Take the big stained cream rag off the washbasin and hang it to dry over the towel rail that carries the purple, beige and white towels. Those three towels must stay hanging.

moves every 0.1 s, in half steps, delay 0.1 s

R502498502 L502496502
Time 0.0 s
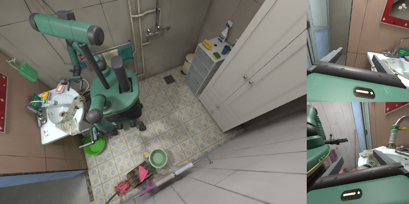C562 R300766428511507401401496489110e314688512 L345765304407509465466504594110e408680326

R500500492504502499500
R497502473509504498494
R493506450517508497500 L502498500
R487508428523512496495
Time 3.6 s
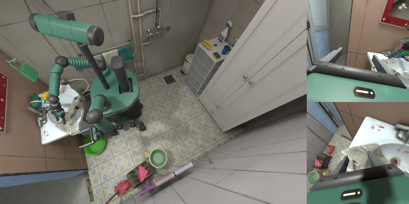C562 R285779348480588458410500543069e315686446 L345765304407510465466504594110e408680326

R499514496e503508484
R498534491
R495556483
R493570480
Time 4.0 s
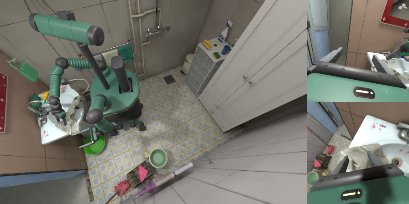C562 R284787345480588458410500543069e315690442 L346765304407510465466504594110e408680326

R495566485
R498552491
R498538498
R500528498500500500490
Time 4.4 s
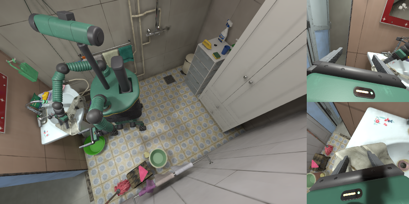C562 R283799343480588458410500543069e313698437 L345765304407510465466504594110e408680326

R502514502
R501502504498500500490
R503496505498500500490
R503498505500502500490
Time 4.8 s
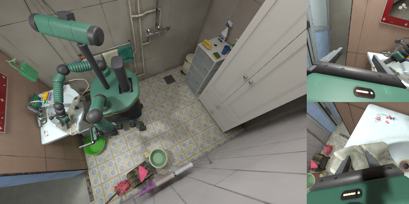C562 R283801343480588457410500543050e313699436 L346765304407510465466504594110e408680326

R503498505500502500490
R503498505500500500490
R503496505500500500490
R503496505500500500490
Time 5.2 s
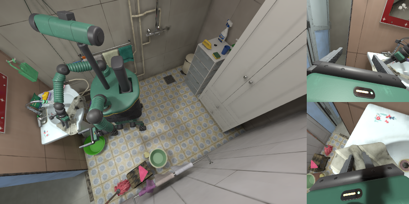C562 R283801343480588458410500543030e313698436 L345765304407510465466504594110e408680326

R503498505500500500490
hold
R501496504500500500496
R502496502500500500490
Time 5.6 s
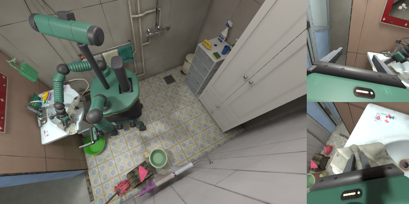C562 R283801344480588458410500543019e313698437 L346765304407510465466504594110e408680326

R502496502500500500491
R502498502500500500493
R502498502500500500493
R502498502500500500493
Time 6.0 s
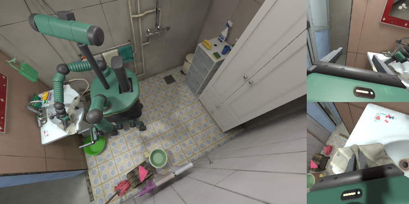C562 R283801344479588458410500543013e313698437 L345765304407510465466504594110e408680326

hold
hold
R502478502
R502456502
R503438505500498500500
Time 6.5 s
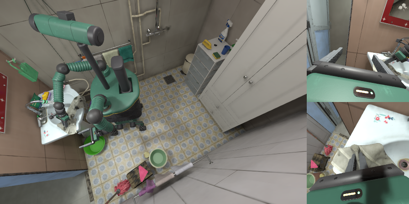C562 R283797344479588458410500544013e313696438 L345765304407510465466504594110e408680326

R506430509502496502500
R507418520505490505500
R510408532509486508500
R512402545512482510500
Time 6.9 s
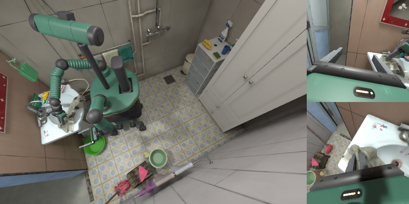C562 R284781347479589460408495538013e315687445 L345765304407510466466504594110e408680326

R515400550512478512500
R515400552514478513500e531444542
R513400551516478513500
R512402555516478513500
